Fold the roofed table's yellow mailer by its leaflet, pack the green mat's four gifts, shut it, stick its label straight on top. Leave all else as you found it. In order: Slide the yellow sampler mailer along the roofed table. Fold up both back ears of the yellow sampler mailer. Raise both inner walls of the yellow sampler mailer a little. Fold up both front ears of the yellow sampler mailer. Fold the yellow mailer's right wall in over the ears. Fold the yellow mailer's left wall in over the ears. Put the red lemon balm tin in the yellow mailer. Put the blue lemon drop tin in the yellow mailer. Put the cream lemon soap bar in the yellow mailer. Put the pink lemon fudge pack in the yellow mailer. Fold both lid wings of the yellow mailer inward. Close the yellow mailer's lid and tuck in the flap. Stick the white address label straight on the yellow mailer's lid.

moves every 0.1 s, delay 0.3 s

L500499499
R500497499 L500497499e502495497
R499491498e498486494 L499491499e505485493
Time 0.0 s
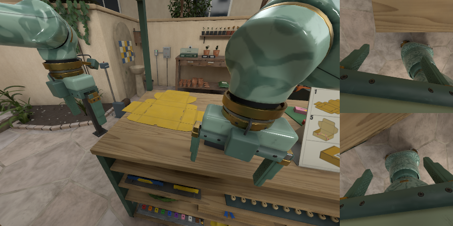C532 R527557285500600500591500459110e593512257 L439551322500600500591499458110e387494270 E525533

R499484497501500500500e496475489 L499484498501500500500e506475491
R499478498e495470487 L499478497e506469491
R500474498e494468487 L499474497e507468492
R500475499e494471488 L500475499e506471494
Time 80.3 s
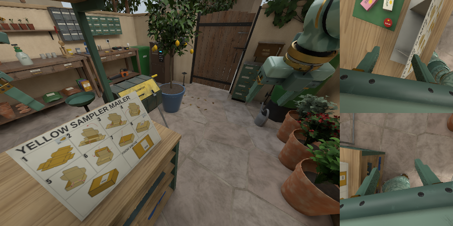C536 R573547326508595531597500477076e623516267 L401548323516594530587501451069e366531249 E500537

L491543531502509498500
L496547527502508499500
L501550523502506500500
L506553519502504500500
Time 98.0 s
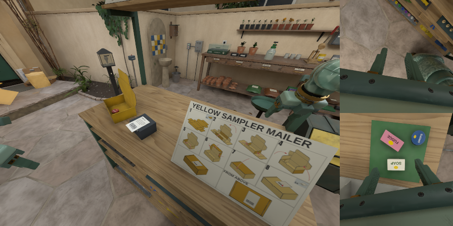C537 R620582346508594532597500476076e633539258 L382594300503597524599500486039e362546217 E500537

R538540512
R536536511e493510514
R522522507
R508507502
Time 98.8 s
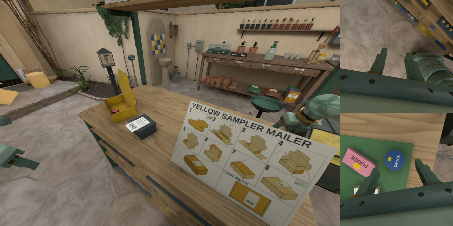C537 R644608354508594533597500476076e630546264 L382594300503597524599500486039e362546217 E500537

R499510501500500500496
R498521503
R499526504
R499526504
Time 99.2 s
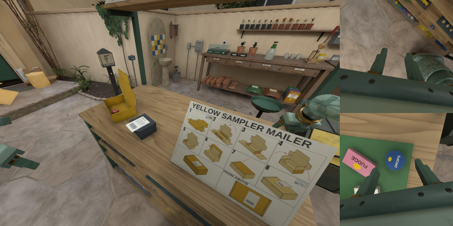C537 R644609354508594533597500476076e629547265 L382594300503597524599500486039e362546217 E500537

R500525503
R501523503
R500515502
hold
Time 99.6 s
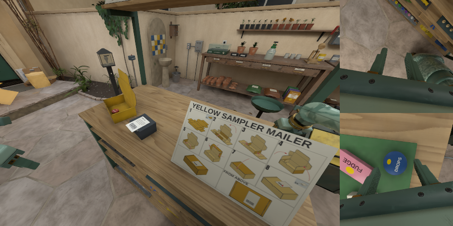C537 R643620355508594533597500476072e627551268 L382594300503597524599500486039e362546217 E500537

hold
R500499499500500500496
hold
R500499500500500500496
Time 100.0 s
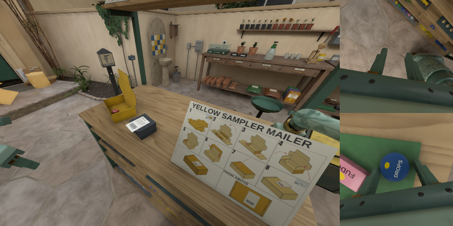C537 R643626356508594533597500476072e626553269 L382594300503597524599500486039e362546217 E500537

R500499500
R500499500500500500496
hold
R500499500500500500496
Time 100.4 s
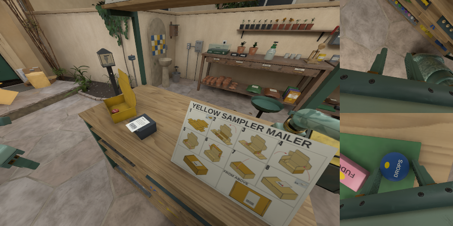C537 R643626356508594533597500476064e626553269 L382594300503597524599500486039e362546217 E500537

hold
R500499499501500500496
hold
R500496500500500500500
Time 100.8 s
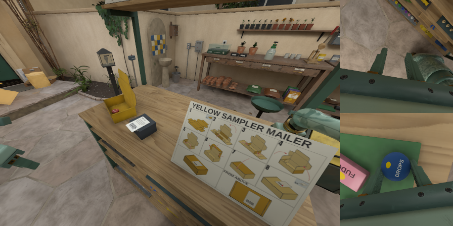C537 R643626356508594533597500476057e626553270 L382594300503597524599500486039e362546217 E500537

R497478501
R492459501
R484452500
R477454499e505479494
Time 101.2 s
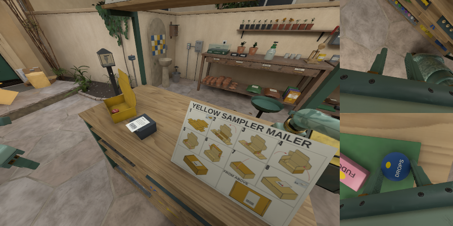C537 R643624356508594533597500476056e626552269 L382594300503597524599500486039e362546217 E500537

R472457496
R469459491499500501500
R467460486
R467461484
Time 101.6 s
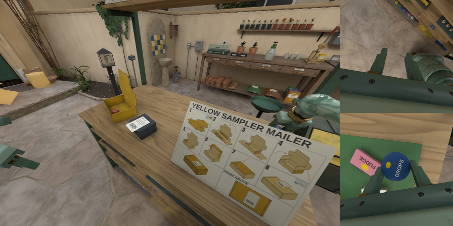C537 R637606357509594534597500476056e629545266 L382594300503597524599500486039e362546217 E500537

R467462484
R467463484
R467462484
R467462484
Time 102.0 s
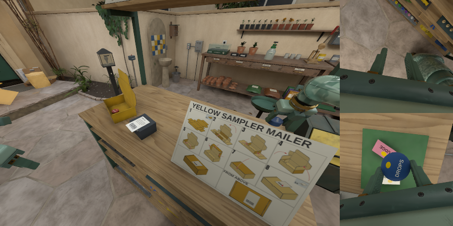C537 R621587351508594534597500476056e631538261 L382594300503597524599500486039e362546217 E500537

R466462484
R466464483
R464467481
R462471479498500500500e493479505
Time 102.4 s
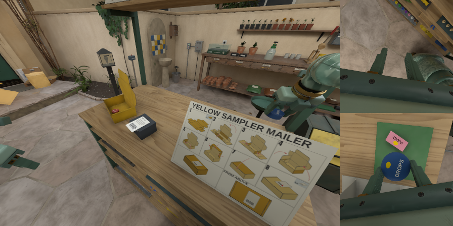C537 R607570344508594534597500476056e631533261 L382594300503597524599500486039e362546217 E500537

R459475477e492477505
R458479475
R457482474
R460485475499500501500
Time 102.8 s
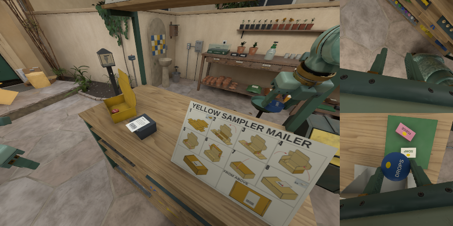C537 R594558337509594533597500476056e629527262 L382594300503597524599500486039e362546217 E500537

R475491483
R491497494
hold
hold
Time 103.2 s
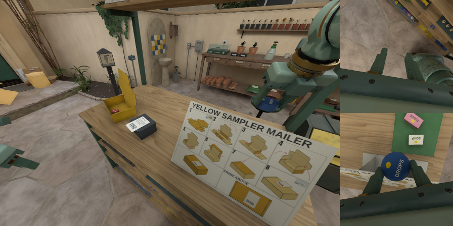C537 R575549325509594533597500475056e625517264 L382594300503597524599500486039e363546217 E500537

hold
B502502501
B504505502
B507509503
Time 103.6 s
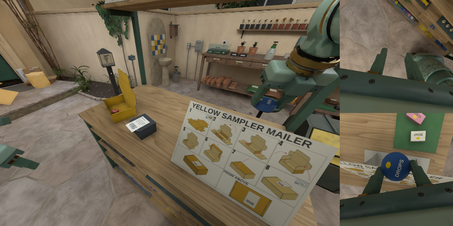C537 R574549325508594532597500476056e625517264 L382594300503597524599500486039e362546217 E500537

B510513504
B513516506
B516519507
B518522508
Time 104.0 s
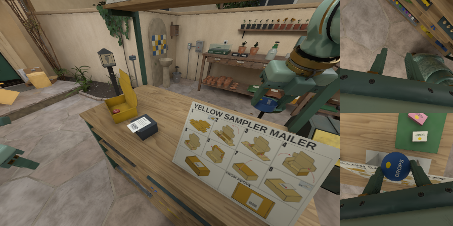C537 R574549325508594532597500476056e624517265 L382593300503597524599500486039e362546217 E500537

B520525509
B523528510
B525531511
B526533512
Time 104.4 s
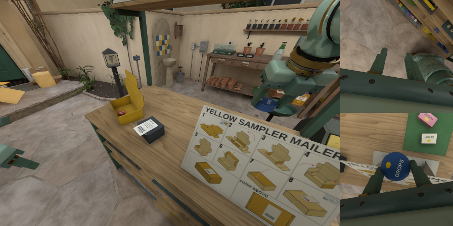C537 R574549325508594532597500476056e623517266 L382593300503597524599500486039e361546218 E500537

B527534513
B529535513
B530537513
B530538513
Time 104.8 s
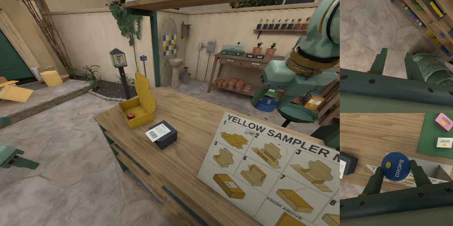C537 R574549325508594532597500476056e622517267 L382594300503597524599500486039e360546218 E500537

B530538514
B530537514
B530537514
B529537513
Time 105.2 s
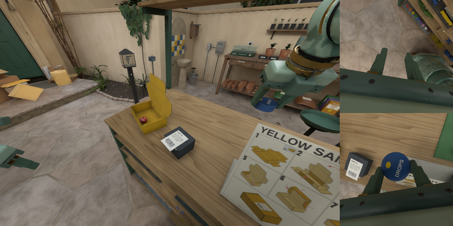C537 R574549325508594532597500476056e622517267 L382594300503597524599500486039e360546218 E500537

B528536513
B528534512
B526532512
B524530511
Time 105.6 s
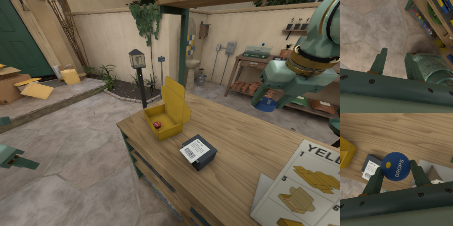C537 R574549325508594532597500476056e622516266 L382594300503597524599500486039e360546218 E500537

B522528510
B520525509
B518522508
B516519507
